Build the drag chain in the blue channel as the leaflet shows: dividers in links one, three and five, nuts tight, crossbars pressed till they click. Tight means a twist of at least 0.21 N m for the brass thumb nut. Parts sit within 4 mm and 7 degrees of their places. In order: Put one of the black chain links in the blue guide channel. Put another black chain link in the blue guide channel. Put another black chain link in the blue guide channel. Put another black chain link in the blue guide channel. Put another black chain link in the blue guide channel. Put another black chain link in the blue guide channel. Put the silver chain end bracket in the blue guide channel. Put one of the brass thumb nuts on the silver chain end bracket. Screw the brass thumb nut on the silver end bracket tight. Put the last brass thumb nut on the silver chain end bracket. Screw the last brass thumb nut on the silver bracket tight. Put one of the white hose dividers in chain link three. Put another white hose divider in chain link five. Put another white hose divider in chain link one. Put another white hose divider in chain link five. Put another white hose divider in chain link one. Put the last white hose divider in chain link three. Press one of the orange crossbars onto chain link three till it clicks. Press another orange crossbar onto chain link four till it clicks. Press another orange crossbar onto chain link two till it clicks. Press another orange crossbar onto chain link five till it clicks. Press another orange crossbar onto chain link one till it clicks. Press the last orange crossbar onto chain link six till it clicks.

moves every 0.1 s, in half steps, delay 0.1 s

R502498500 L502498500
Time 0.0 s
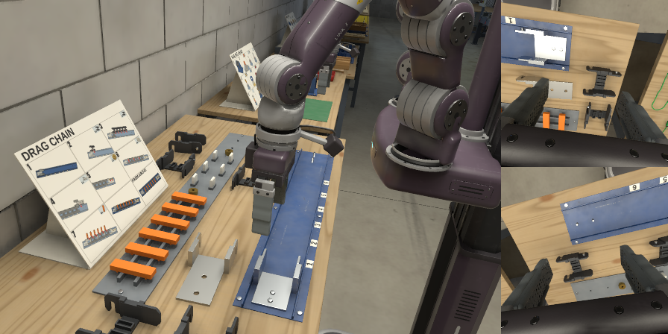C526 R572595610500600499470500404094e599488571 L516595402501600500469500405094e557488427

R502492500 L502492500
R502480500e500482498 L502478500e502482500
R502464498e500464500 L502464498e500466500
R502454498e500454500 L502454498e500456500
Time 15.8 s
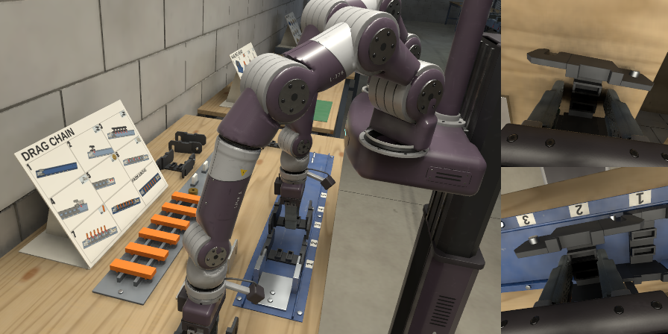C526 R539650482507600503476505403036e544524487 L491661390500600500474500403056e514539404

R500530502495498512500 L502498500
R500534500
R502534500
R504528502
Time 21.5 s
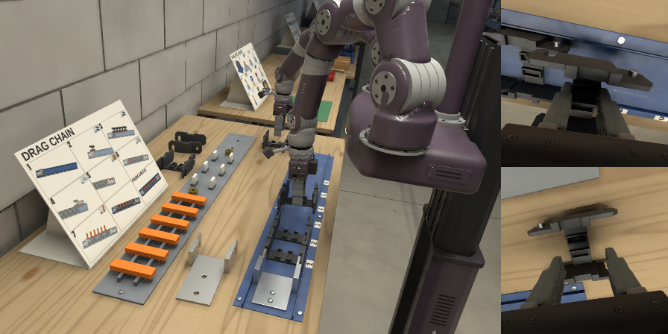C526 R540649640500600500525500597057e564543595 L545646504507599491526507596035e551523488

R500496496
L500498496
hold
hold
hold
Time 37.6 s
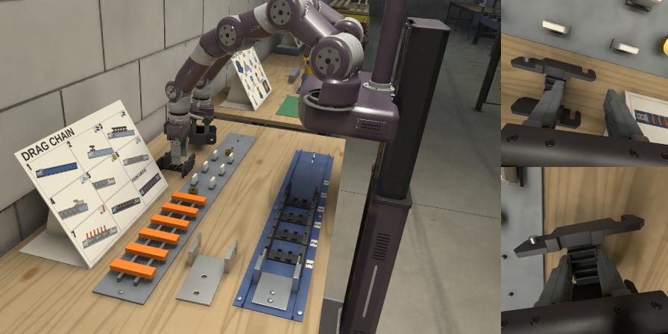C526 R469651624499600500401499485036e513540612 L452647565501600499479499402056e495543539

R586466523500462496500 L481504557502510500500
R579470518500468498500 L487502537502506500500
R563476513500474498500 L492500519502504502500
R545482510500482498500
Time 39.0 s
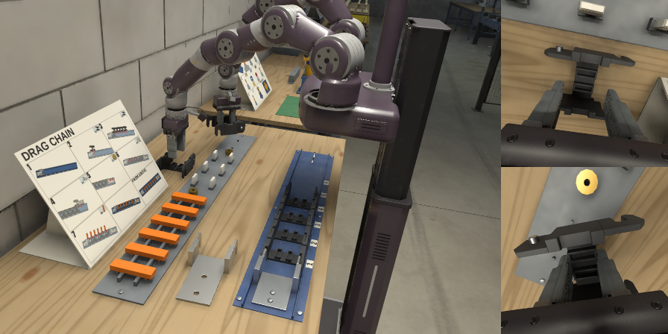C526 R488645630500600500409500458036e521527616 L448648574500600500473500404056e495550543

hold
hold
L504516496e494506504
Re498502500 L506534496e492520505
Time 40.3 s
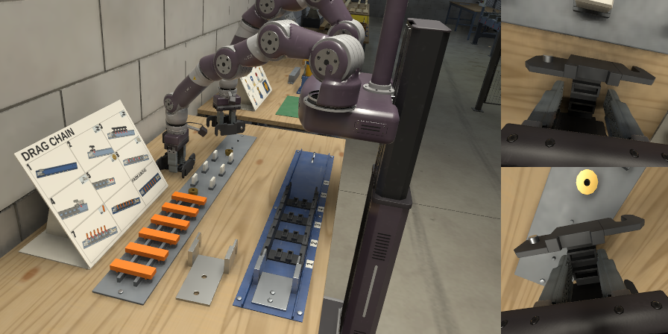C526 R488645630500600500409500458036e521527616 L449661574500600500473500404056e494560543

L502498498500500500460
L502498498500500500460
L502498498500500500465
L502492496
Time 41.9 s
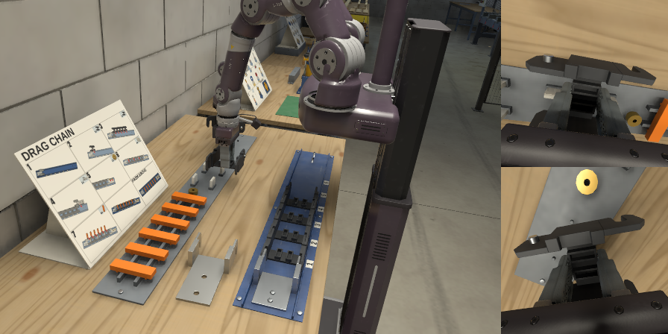C526 R488645630500600500409500458036e521527616 L498644550504600495473496404035e513521539

L598488452496502494500
L586490457496502496500
L563492467496500498500
L542494479
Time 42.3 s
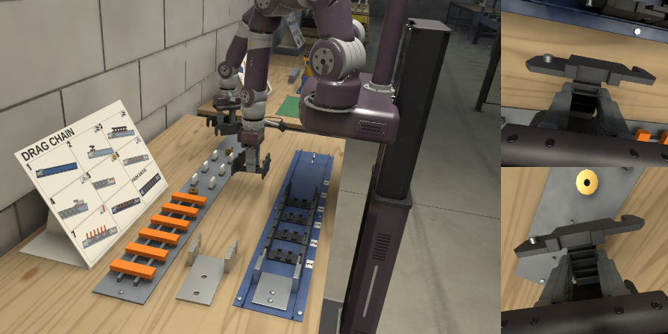C526 R488645630500600500409500458036e521527616 L516642542506600493473495404035e520516539

L521498490
hold
hold
hold
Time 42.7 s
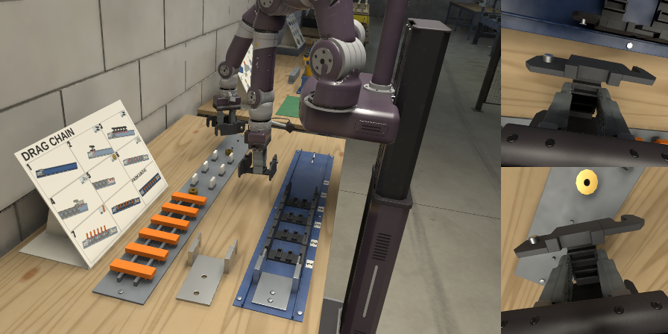C526 R488645630500600500409500458036e521527616 L518642541507599492473494404035e521516539

L502496498
hold
L502498498 B496498500
B486494500
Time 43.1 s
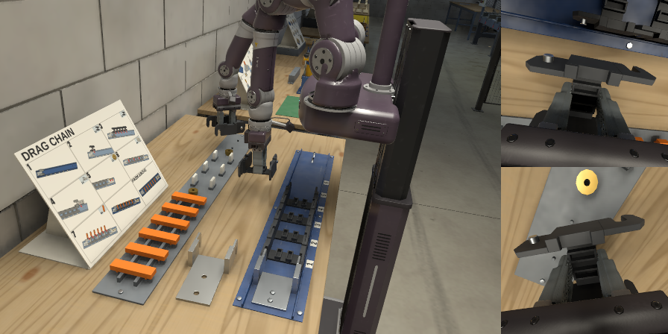C526 R488645630500600500409500458036e522527616 L519642541507599492473494404035e521516539

L504498498500500500500 B473488501
B460482502
B451478502
B448477501
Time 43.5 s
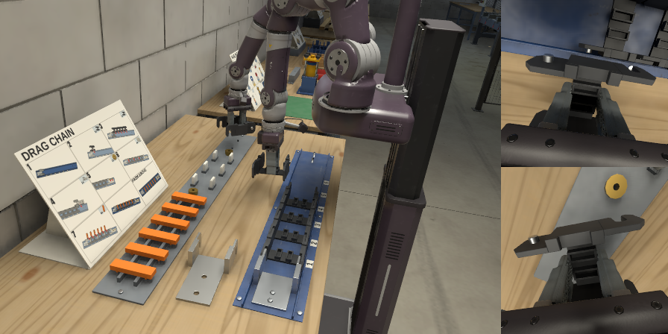C526 R504644632500600500409500458036e538527619 L535642543507599492473495404035e538516541

B451478501
B460482502
B471487501
B486494500
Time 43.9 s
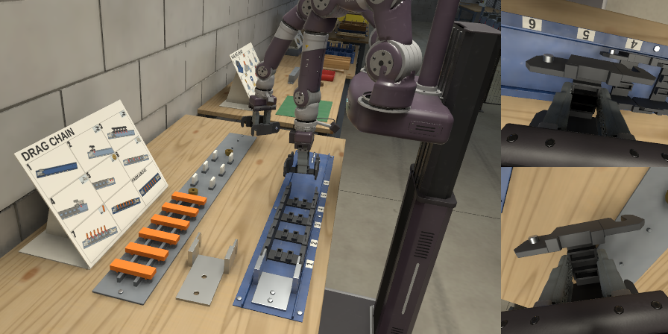C526 R524644635500600500410500457036e556527622 L555642546507599492474494404035e556516544

hold
hold
hold
hold
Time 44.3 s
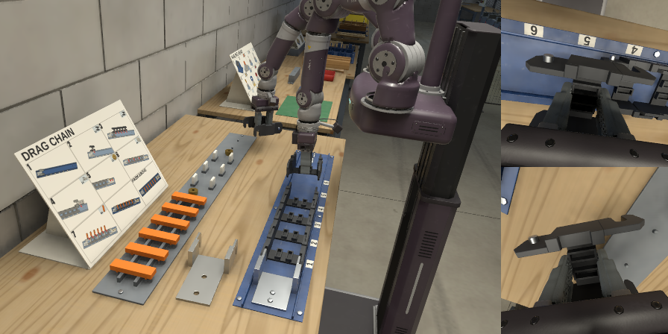C526 R523645635501600500410501457036e557527622 L554642546507599492474495404035e557516544

hold
hold
hold
hold
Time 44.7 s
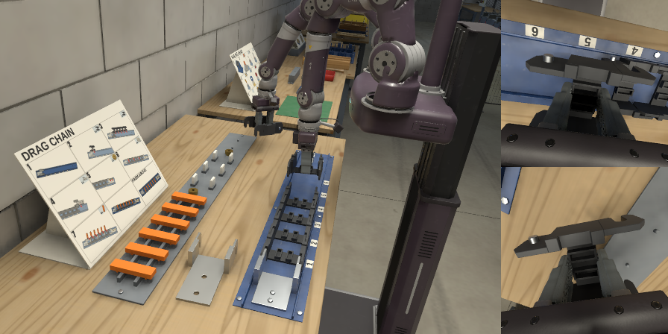C526 R524644635500600500410500457036e557527622 L555642546507599492473494404035e557516544

hold
hold
L502508498
L502518498
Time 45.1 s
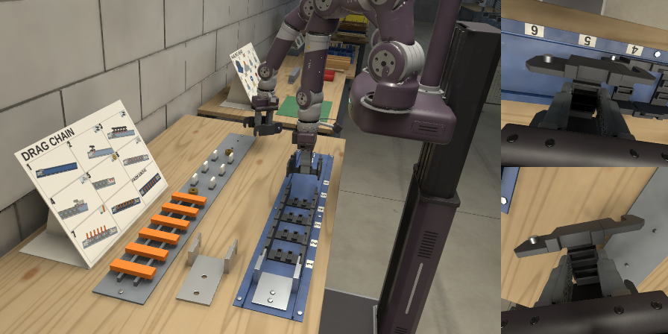C526 R524645635500600500410500457036e557527622 L555643546507599492473494404035e557517544

L500518500
L500512498
L502506498
hold
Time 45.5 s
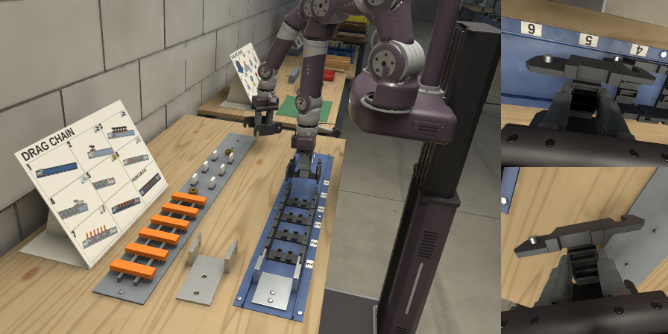C526 R524645635500600500410500457036e557527622 L555646546507599492474494404035e556520545

L502498498
hold
hold
L502508500
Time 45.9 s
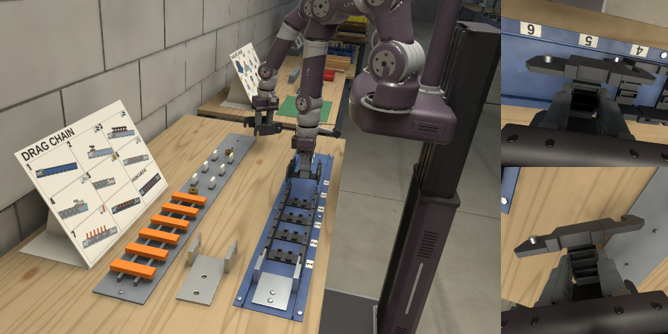C526 R524645635500600500410500457036e557527622 L555646546507599492473494404035e556520545

L506518500
L508514499
L508506497
L506506496506500504500
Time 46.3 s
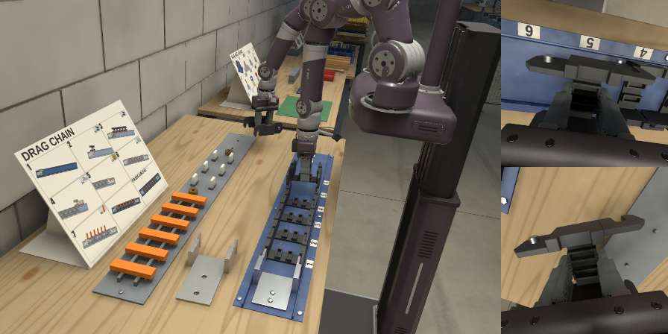C526 R524645635500600500410500457036e557527622 L556649546507599492473494404035e556523547

L502512496509500509500
L500518498511500509500
L498524498509500509500
L500530498
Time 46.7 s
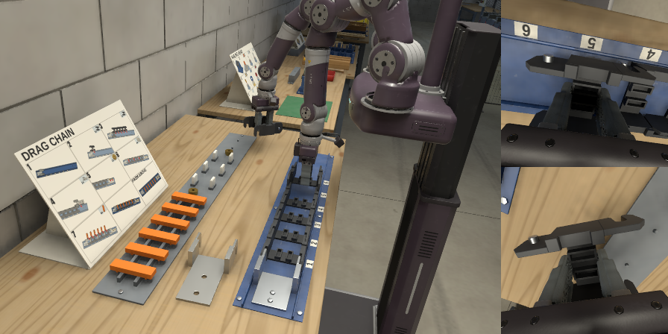C526 R524644635500600500410500457036e557527622 L556654546501600499474499404035e557527546

L500532498
L502528498
L502518500
L502508498
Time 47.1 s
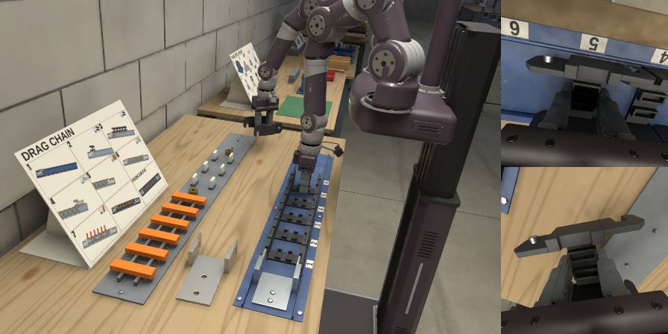C526 R524645635500600500410500457036e557527622 L556660546500600499474500404035e556533547

hold
hold
hold
L502500498500500500521
hold
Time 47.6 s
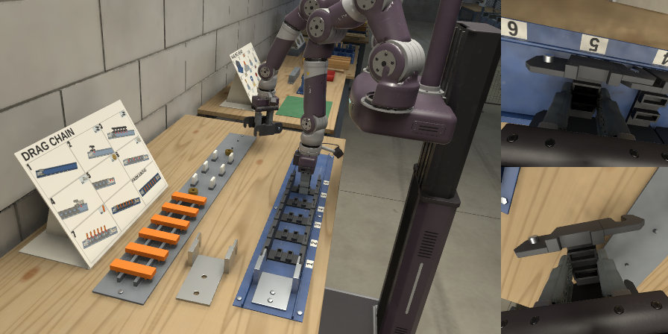C526 R524645635500600500410500457036e557527622 L556660546500600500474500404040e556533547

hold
hold
R509498483500494500500 L500478498
R523498458500484498500 L500438498
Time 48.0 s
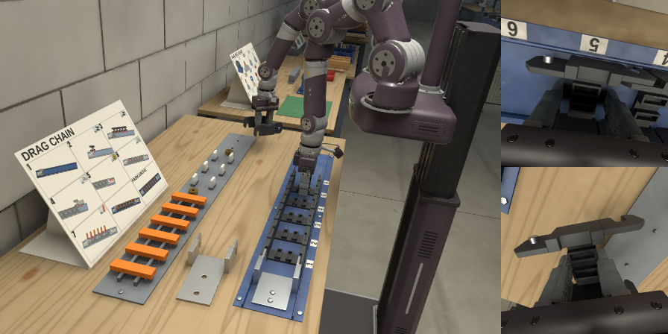C526 R525645634500600500410500456036e557527621 L556659546501600500474500404056e556532547

R538496431498476498500 L491426481502492502500
R549496412498470496500 L474450448500478500500
R552498404498466494500 L458480422500466500500
R552500400498464494500 L451492412500462500500
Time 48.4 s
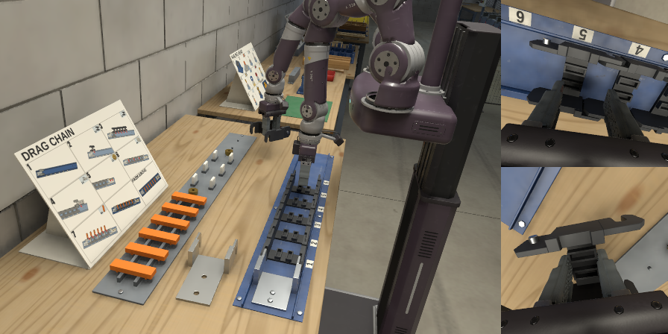C526 R534644617503600500422502438036e559523611 L551648537500600501487501401056e551521536

R552500402498464494500 L449498412498460500500
R552500404498464496500 L453498412498460500500
R554500402496464496500 L453498414498460502500
R556500402496464494500 L453498414498460502500
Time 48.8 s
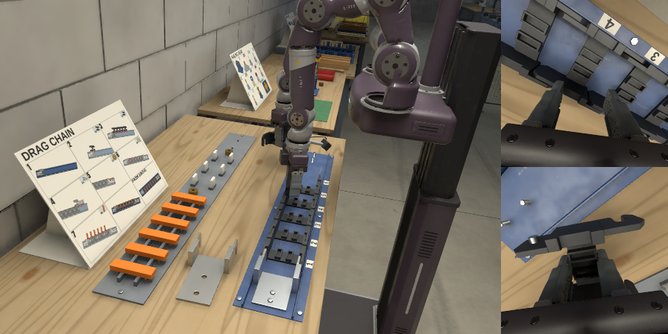C526 R544645597506600501441504420036e560520597 L540648519501600501516501401056e542521518

R556500402498466494500 L453498414498458502500
R552498404498466496500 L453498414498458502500
R551500410498466494500 L451500414498460500500
R546500421498470494500 L451498414500460500500
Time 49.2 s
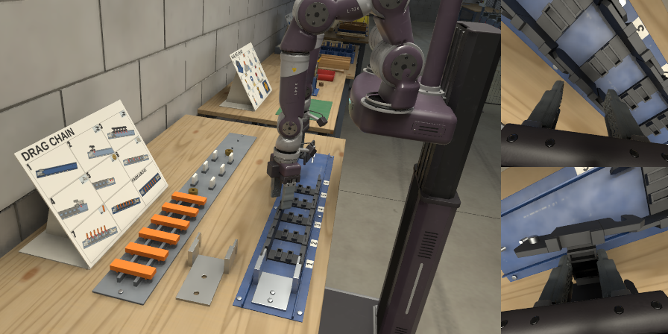C526 R555645577509600504463507407036e564520580 L530648501500600500544500410056e538521502

R537500439500478496500 L451498414500458502500e485508431
R525498460500484498500 L453498414500458502500
R516498477498490498500 L453498414498460500500
L453498414498460500500
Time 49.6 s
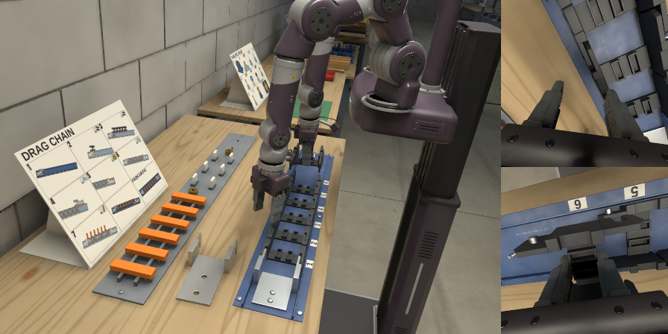C526 R561645568510599505475508403036e567520572 L520648483500600501568501427056e536523488

L453498414498460502500
L453498414498460502500
L455496414498460500500
L453496412498458500500
